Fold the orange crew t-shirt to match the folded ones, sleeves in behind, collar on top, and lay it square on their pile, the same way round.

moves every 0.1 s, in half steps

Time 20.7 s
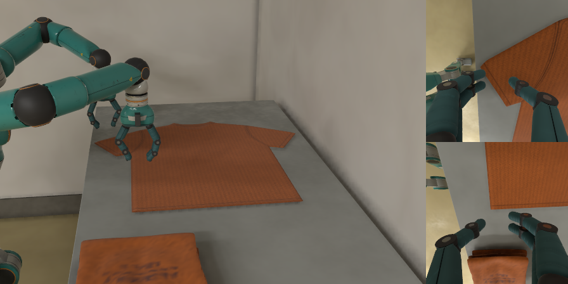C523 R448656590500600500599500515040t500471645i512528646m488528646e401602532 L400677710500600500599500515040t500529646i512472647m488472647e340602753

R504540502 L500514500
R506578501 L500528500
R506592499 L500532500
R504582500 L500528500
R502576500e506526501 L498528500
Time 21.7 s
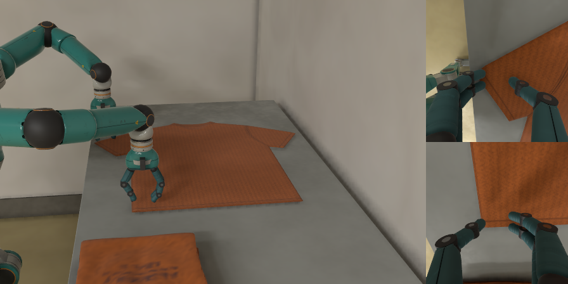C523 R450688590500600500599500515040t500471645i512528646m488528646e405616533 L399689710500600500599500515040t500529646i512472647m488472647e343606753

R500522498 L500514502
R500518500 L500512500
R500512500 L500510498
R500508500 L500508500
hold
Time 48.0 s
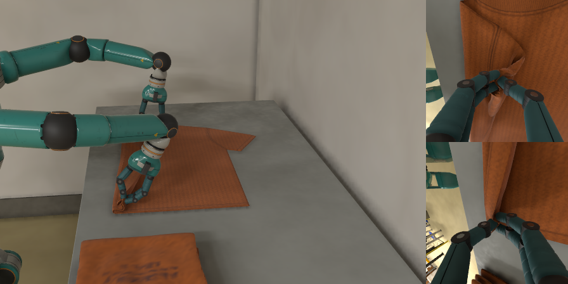C523 R439687588453588493587547513000t500492645i512506647m488504646e409622546 L438678716479598498597521515000t500509645i512497647m488496646e378614727

R492492499 L459448494499500492500
R492492499 L459452494499500492500
R492492499 L457454492499500494500
R490492499 L455456492499500494500
R488492499 L447460491499500494500
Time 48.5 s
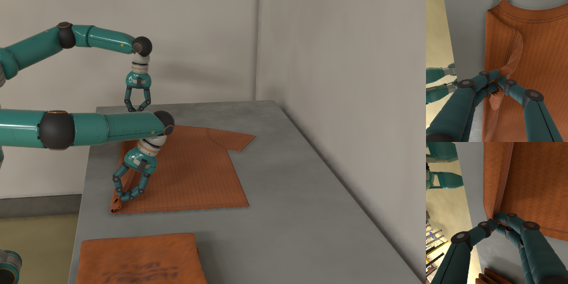C523 R436685588453588493587547513000t500492645i512506647m488504646e408620544 L426665714487599498598513515000t500509645i512497647m488496646e364604739

R486490497 L441460489500500496500e448470531
R484488497 L433460486500500496500
R482488498 L428460484500500496500
R482490498 L431464486502500496500
R484492499 L439470487500500496500
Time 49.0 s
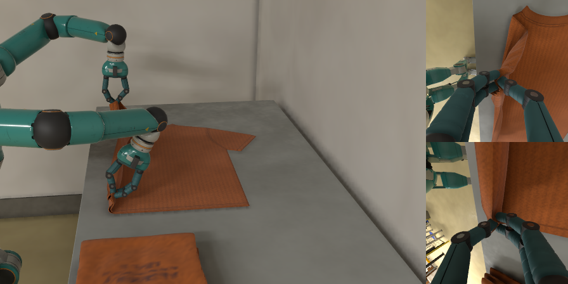C523 R431682587453588493587547513000t500492645i512506647m488504646e407618539 L408655711492600499599508515000t500509645i512497647m488496646e348598748

R490494499 L453478490500500496500
R492496499e498488496 L469484493500500496500
Re498490498
L500500500
L508504503
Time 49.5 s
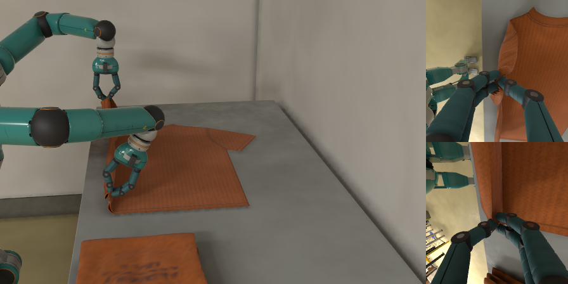C523 R430681587453588493587547513000t500492645i512506647m488504646e406617538 L403652710495600499599505515000t500509645i512497647m488496646e342597750

L512506503
R502502500 L520510504
R506504499 L533516507500500502500
R510506501 L545524510500500504500
R514508501 L555530511
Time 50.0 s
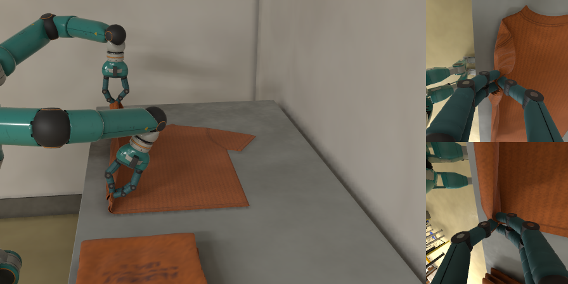C523 R432682587453588493587547513000t500492645i512506647m488504646e407617539 L411657712492600499599508515000t500509645i512497647m488496646e348598748

R514510501 L559532513500500502500
R512510501 L557532511e544510476
R512508501 L549532510500500502500e538508477
R510508501 L543528508
R510506501 L543530506
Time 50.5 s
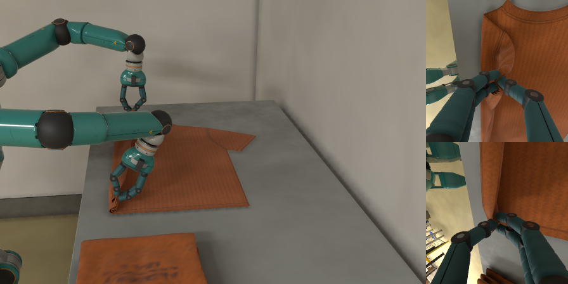C523 R435685587453588493587547513000t500492645i512506647m488504646e408619542 L425665714490600498598510515000t500509645i512497647m488496646e360602742

R510506501 L543530506500500500500
R510508503 L539532507
R510508503 L539532507500500502500
R508506501 L539534509
R508506501 L539534507
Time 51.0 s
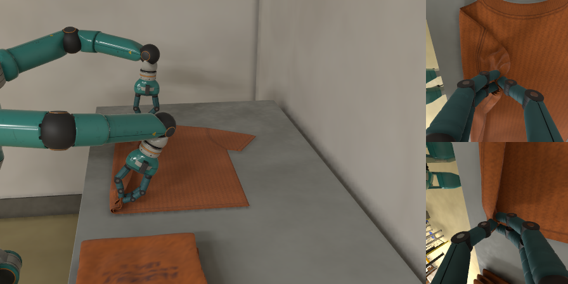C523 R438687588453588493587547513000t500492645i512506647m488504646e409621545 L436674716488599498598512515000t500509645i512497647m488496646e369608735

R508506501 L535534507502500500500
R510506501 L535534507502500502500
R510506501 L535536507
R508508501 L533536505500500500500
R506506501 L531536505500500500500
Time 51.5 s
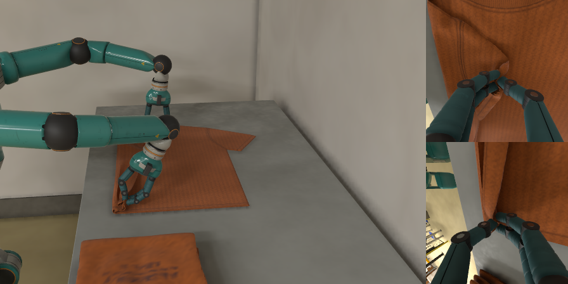C523 R440688588453588493587547513000t500492645i512506647m488504646e409623547 L445684717487599498598513515000t500509645i512497647m488496646e378616726

R506506501 L528534504500500502500
L516522503
R502502500
hold
hold
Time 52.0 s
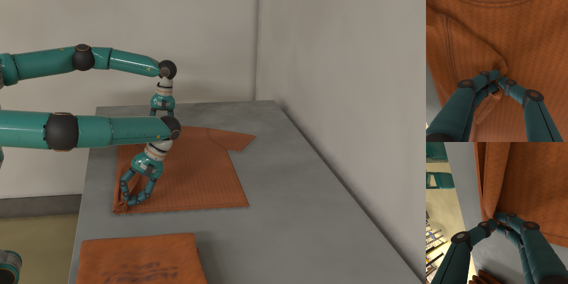C523 R441689588453588493587547513000t500492645i512506647m488504646e410623548 L448688718486599498598514515000t500509645i512497647m488496646e382620721

hold
L502500500
hold
hold
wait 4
R502500500501500494500t500526484i500480489m500481489 L502500502500500496500t500474484i500522487m500519489
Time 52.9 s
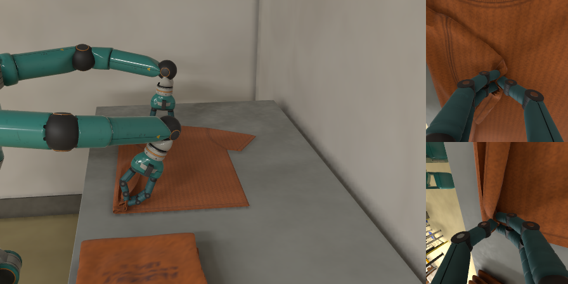C523 R441689588454588493587547513000t500492645i512506647m488504646e410623548 L448688718486599498598514515000t500509645i512497647m488496646e382620721

R504500500501500488500t500507494i500497496m500499496 L504500502501500494500t500492493i500503495m500501496
R504498502501500486500t500485500i500517500m500519500 L504500502501500494500t500513499i500481499m500481500
R504498502503500488500t500477501i500523500m500524501 L504500500501500494500t500522500i500475499m500477500
R506498499503500488500t500474502i500526501m500526502 L506500501501500494500t500525502i500472501m500473501
R504500502503500488500t500485501i500514500m500514501 L506500499499500494500t500515502i500484501m500485501
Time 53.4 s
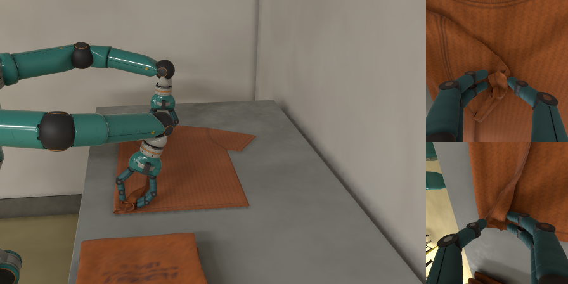C523 R442689588465594495593535514041t500470646i512528647m488528647e408621543 L450688718492600499599508515040t500530645i512473646m488472646e381619723

R504500502503500488500t500495500 L504500500499500494500t500505500i500494500m500494500
R504500502501500486500 L504502500501500494500t500499500
R506498501501500486500t500501500i500499500e495486486 L506502501501500494500
R506498501503500488500 L506500501501500494500t500499500
R506500499503500488500 L504500502501500494500
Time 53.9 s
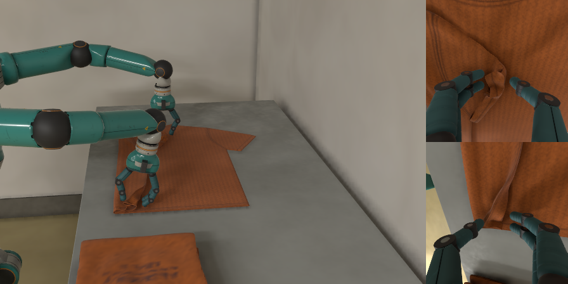C523 R444689589477597497596524514045t500468646i512530646m488530647e407618539 L451688718498600500599502515044t500531645i512470646m488470646e379618725

R504502500503500488500 L504500502501500494500
R504500500503500488500 L506500499499500492500
R504500500503500486500 L506500499499500492500
R504500502501500486500 L504502502501500494500
R504500502501500488500 L504502502502500496500
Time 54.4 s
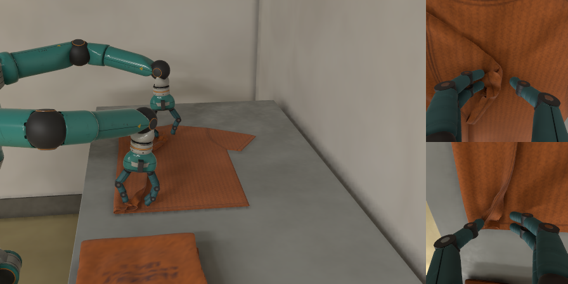C523 R446689589489599498598511515044t500469646i512530646m488530647e405616534 L453688719504600501599496515044t500531645i512470646m488470646e377617728

hold
L500500500500500498500
hold
hold
R498504498501500490500 L500502500502500496500
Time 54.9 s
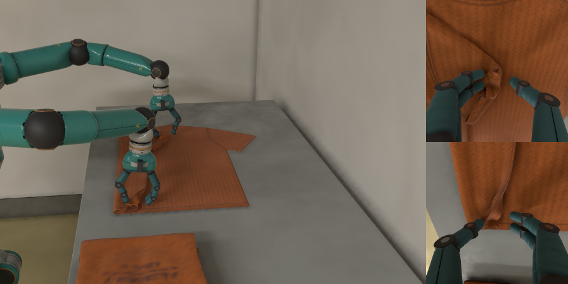C523 R446689589492600499599508515044t500469646i512530646m488530647e405616534 L453688719506600501599494515044t500531645i512470646m488470646e377617729

R496508496502500480500 L498504500501500492500
R494508495504500478500 L496504500501500488500
R496506496504500480500e486488473 L498504498501500488500
R500502498503500486500 L502504500501500492500
R506500501 L506500499502500496500
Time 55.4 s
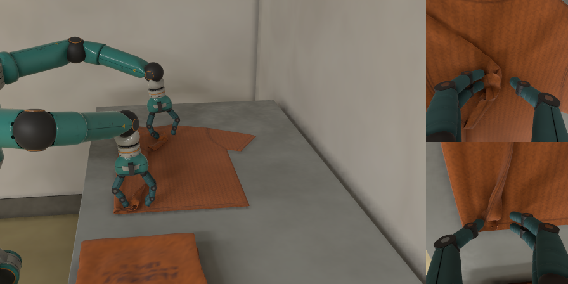C523 R445690588509600501598491515044t500469646i512530646m488530647e401614527 L453689719515599502598485515044t500531645i512470646m488470646e373616733

R510500503500500498500 L510498501500500496500
R514500503500500498500 L514500503500500496500
R516500503 L518500504502500496500
R520500502502500498500 L522500502502500496500
R522500504 L526500502500500496500
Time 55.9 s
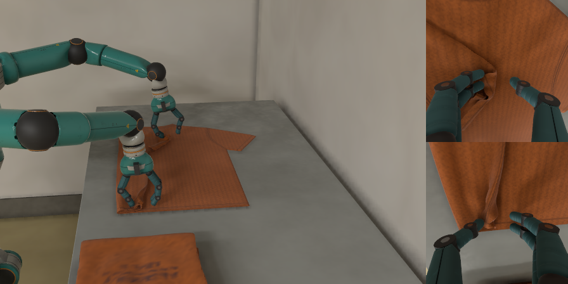C523 R450690589510599502598489515045t500469646i512530646m488530647e402615528 L458689719518598503597482515044t500531645i512470646m488470646e375617731

R524500504500500498500 L526500502500500496500
R524500504500500498500 L526500504502500496500
R524500504500500496500 L526500504502500496500
R526500504 L526498504502500496500
R524500504 L526498504502500496500
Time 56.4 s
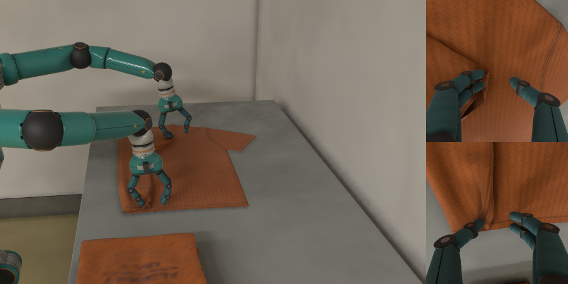C523 R457690590512599502598488515045t500469646i512530646m488530647e404616532 L465689720522598503596478515044t500531645i512470646m488470646e379620726

R522498504502500498500 L524498504502500496500
R522498504 L520496502500500496500
R520492502 L518490502500500496500
R516482503498500502500 L516484503502500496500
R516468503 L514472501502500496500
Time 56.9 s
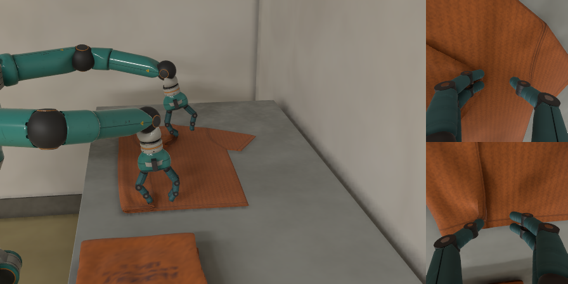C523 R462687591512599502598488515045t500469646i512530646m488530647e406617535 L471686721525597504596475515044t500531645i512470646m488470646e382621722

R516458503500500502500e503478516 L514462503
R516450503500500502500 L512456503500500496500
R514450503498500502500 L510456501
R508470503 L506474501
R504490502500500502500 L504492500
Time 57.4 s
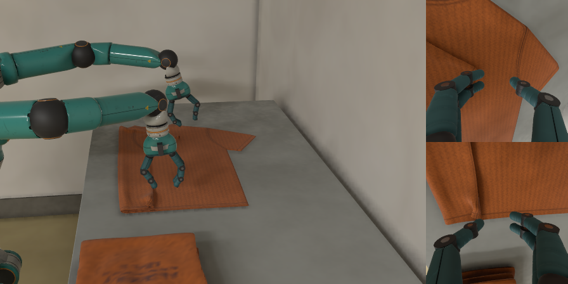C523 R465677592510599501598490515044t500469646i512530646m488530647e406612539 L473677721527596504595473515044t500531645i512470646m488470646e383617719

hold
L500498500
B501500500
B507499497
B517496493
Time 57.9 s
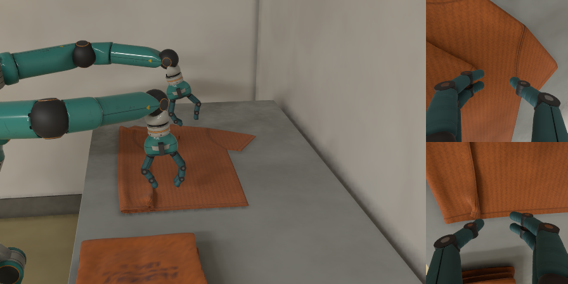C523 R467676591510599502598490514044t500469646i512530646m488530647e407612539 L475676720527596503595472514044t500531645i512470646m488470646e384617719

R504502500500500500500 B530492489
B541489485
B551487481
B557485478
B560484477
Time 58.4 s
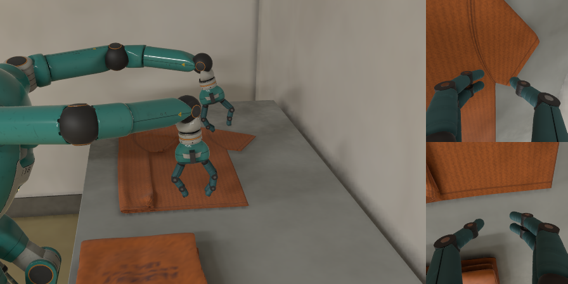C523 R491677576510599501599490508044t500469646i512530646m488530647e426612530 L508677705527596502596473508044t500531645i512470646m488470646e414617711

R502502498 B561484477
B560485478
R500500500 B555486479
B548487482
B539489485
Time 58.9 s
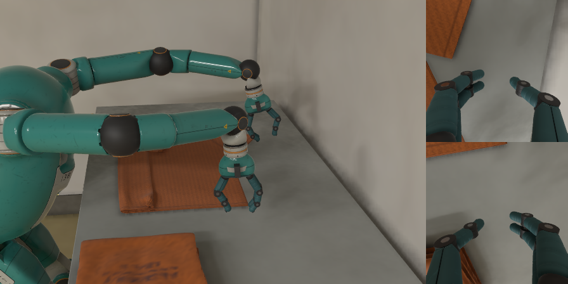C523 R519677558510600500600490500044t500469646i512530646m488530647e450612516 L546677685527596500596473500044t500531645i512470646m488470646e453617697

B529493489
B516496493
L496498502500500498500
hold
hold
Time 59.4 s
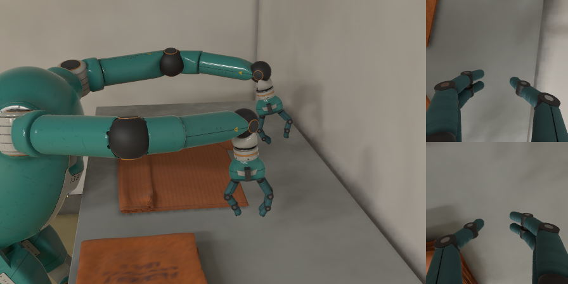C523 R523677553510599500599490498044t500469646i512530646m488530647e456612512 L552676680528596499596472498044t500531645i512470646m488470646e463617693

hold
hold
hold
hold
hold
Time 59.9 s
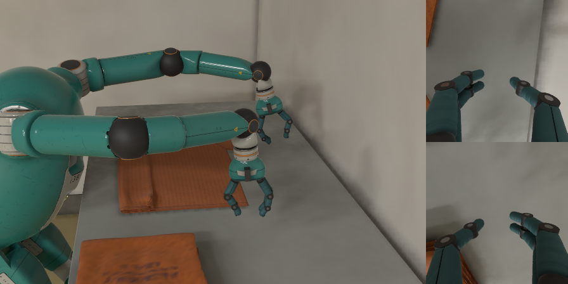C523 R523677553510599500599490498044t500469646i512530646m488530647e456612512 L552677680528596499596472498044t500531645i512470646m488470646e463617694

hold
R495500533500496502500t500503500i500498500m500497500 L487500531500496504500t500498500i500502500m500502500
R489500563500494502500t500504499i500497500m500496499 L471500563499494508500t500496500
R487500577498492502500t500514496i500490498m500489497 L465502577499492510500t500486497i500510498m500510498
R488502571498492502500t500504499i500498499m500497499 L466504571499492510500t500496500i500503500m500503500
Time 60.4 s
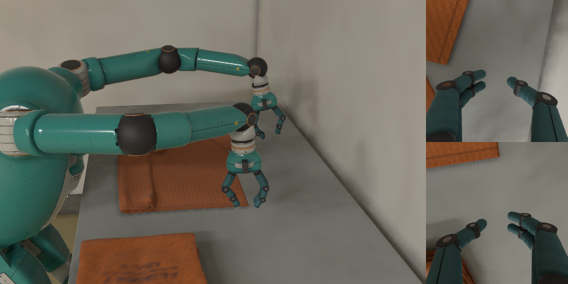C523 R521677566509600500600491503031t500477644i512524646m488524645e459612517 L547677692522597500597478503031t500523644i512475646m488475646e460616700

R490506565500494504500t500498501i500501501m500501501 L468504565499494512500t500487496i500511498m500511498
R491506559500494504500t500494502e514500541 L471502561499494510500t500506501i500497501m500497501
R491504557500492502500i500502501e514496541 L473502559501492510500
R491504555500492502500m500501500 L473504557501492510500
R490508549500492504500 L474506552499492512500
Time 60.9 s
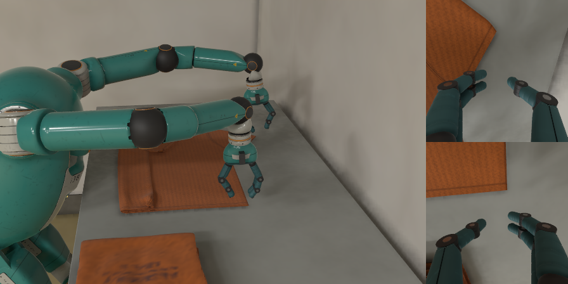C523 R518678582506600500599494510038t500472645i512527647m488527647e463613528 L539678709513599501599487510036t500527645i512474646m488474646e457617706

R492506545500492504500 L476504548499492510500
R494508541500494502500 L477506540499494510500
R493508537500494502500 L479506540501494510500
R495510533 L481510536501496508500
R496514528500498502500 L481516534501498506500
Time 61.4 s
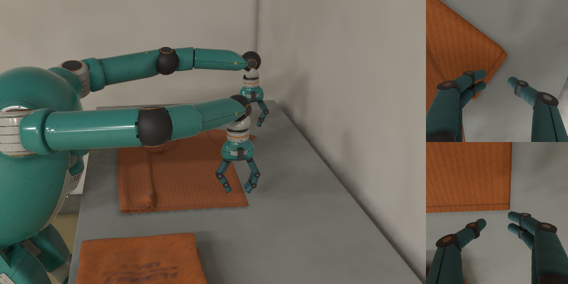C523 R517681592503600501599497515038t500472645i512527647m488527647e465615537 L533680720504600501599496515037t500528645i512474646m488473646e457619707

R496518526 L483520532501500506500
R496522524 L484522527498500504500
R496524520500500502500 L486526523498500504500
R495524514 L488526521500500504500
R497516508 L493516511
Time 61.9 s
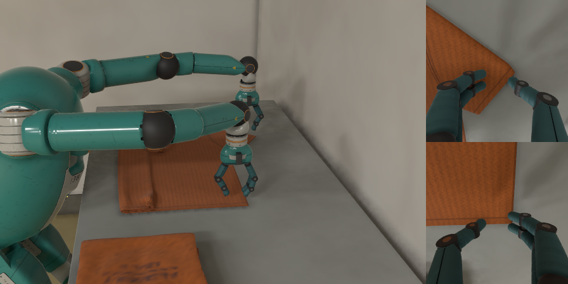C523 R516687598502600501599498515038t500472645i512527647m488527647e466619542 L529687726500600500599500515037t500528645i512474646m488473646e457623707

R500506502
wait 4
L500500500
hold
R500504500 L502504502500500502500
R502510498 L502512504
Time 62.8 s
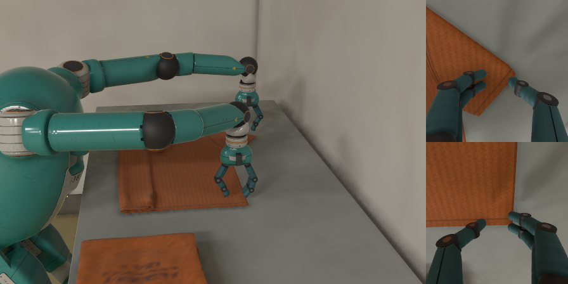C523 R516687598502600501599498515038t500472645i512527647m488527647e466619542 L529687727500600500599500515037t500528645i512474646m488473646e457624706

R504518498 L500518502500500502500
R504518498 L498516502500500502500
R502514500e502500504 L498514500e516520471
R500512500 L500512498e516520471
R500512500 L498512498e509514483
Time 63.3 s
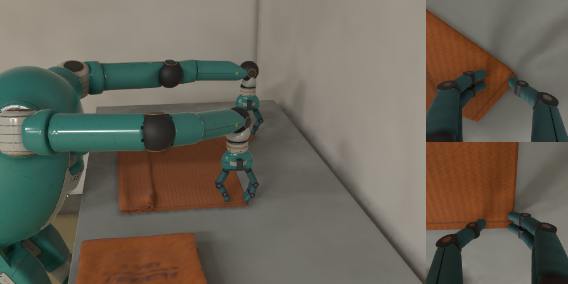C523 R516691598502600501599498515038t500472645i512527647m488527647e466621543 L529691727499600500599501515037t500528645i512474646m488473646e461629699

R500512498 L498510502e504508496
R500508500 L500506500500500500500e502504500
Le500502502
hold
hold
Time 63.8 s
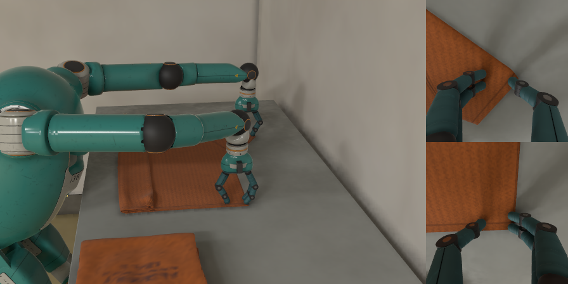C523 R516693597502600501599498515038t500472645i512527647m488527646e466621543 L529692727498600500599502515037t500528645i512474646m488473646e461630699

Lt500500501
hold
Rt500504500i500495500m500496500 L500502500t500496500i500504500m500504500
R498504500 L500504502t500495500
R496506498t500504500m500496500 L498504502t500495500i500504500m500504500e491504517
R496506498t500504500i500495500m500496500 L496504500t500495500i500504500m500505500e483504536
R494506499t500504500i500495500m500496500 L494504499t500495500i500504500
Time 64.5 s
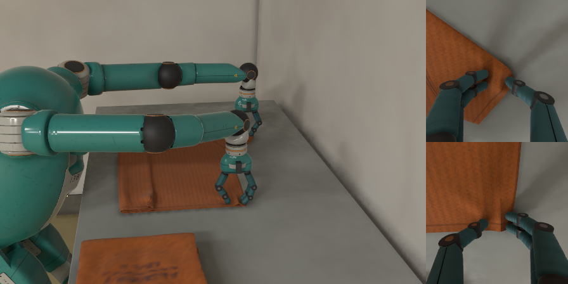C523 R516693597502600501599498515029t500476645i512522646m488523646e466621542 L529692727499600500599501515028t500522645i512477646m488477646e459630703

R494504499t500504500m500496500 L492506499t500495500i500504500m500505500
R494506499t500504500i500495500m500496500 L492504499t500496500i500504500m500505500
R492506499t500504500i500496500m500496500 L492504499t500496500i500504500m500504500
R492504499i500496500 L492506499t500496500i500504500m500504500
R492504499t500503501i500496501m500497501 L492504499t500496500i500504500m500504500
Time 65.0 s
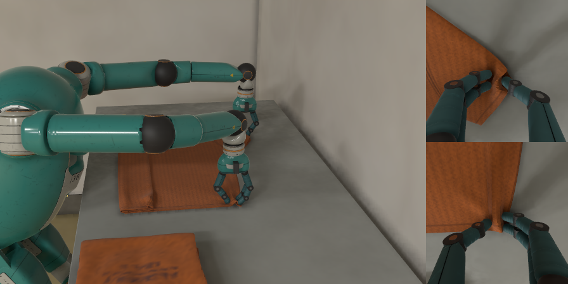C523 R514693597502600501599498515017t500483645i512516646m488517646e466621541 L527692727499600500599501515015t500516645i512484646m488484646e454631710

R494504499t500503501i500496501m500497501 L494504499t500496501i500504501m500504501
R494504499t500503500i500496500m500496500 L494506501t500496501i500504501m500504501
R494506499t500505500i500494500m500495500 Lt500496500i500504500m500504500
R496506498t500505500i500494500m500495500 L496506500t500495500i500505500m500505500
Rm500496500 Lt500495500i500505500m500505500
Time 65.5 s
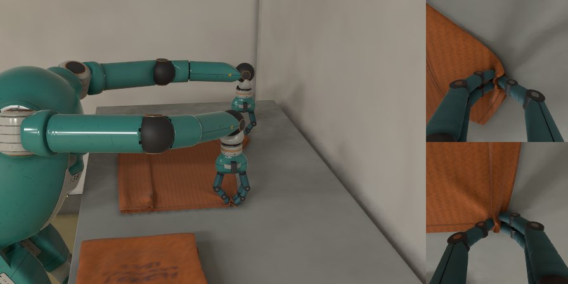C523 R513693597502600501599498515006t500488645i512510647m488512646e465621540 L525692726499600500599501515003t500510645i512489647m488489647e453630713

Rt500505500i500494500m500495500 Li500505500m500505500
Rt500505500i500494500m500495500 Lt500495500i500506500m500505500
Rt500506500i500494500m500495500 Lt500495500i500506500m500506500
Rt500501499i500493499m500494500 Lt500499499i500507499m500507499
Ri500498499m500493500 Lt500500499i500507499m500508499
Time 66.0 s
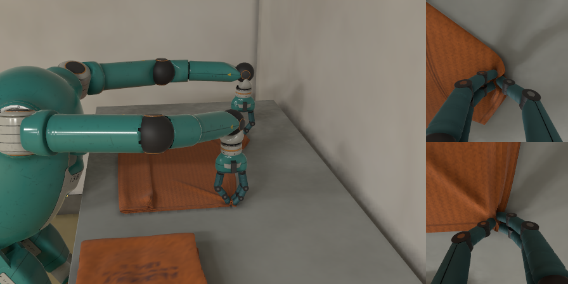C523 R512692597502600501599498515001t500490647i512506648m488509648e465621540 L525692726499600500599501515000t500507647i512493648m488493648e453630713

Rm500492499 Lt500487494i500511495m500510495
Rt500503499i500497499m500495499 Lt500475487i500518490m500518490
Rt500514494i500489495m500491495 Lt500466478i500525484m500525484
Rt500525487i500480490m500483490 Lm500525485
Rt500533479i500474485m500476485 Lt500468479
Rm500476486
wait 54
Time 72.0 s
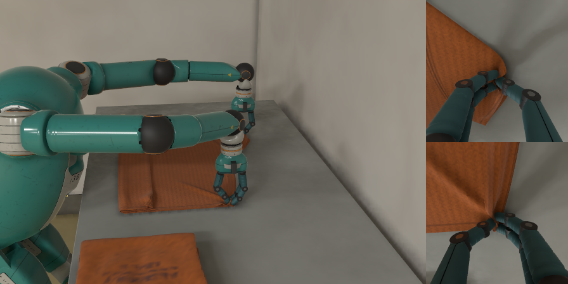C523 R512693597502600501599498515000t500490646i512503647m488505646e465621540 L525692726499600500599501515000t500506645i512495647m488494647e453630713

R498502500 L492494499
R496496498500500498500 L482482498
R494492499500500496500 L476474498
R494490499500500496500 L475470494
R494488499500500496500t500530481m500478487 L475470494500500498500
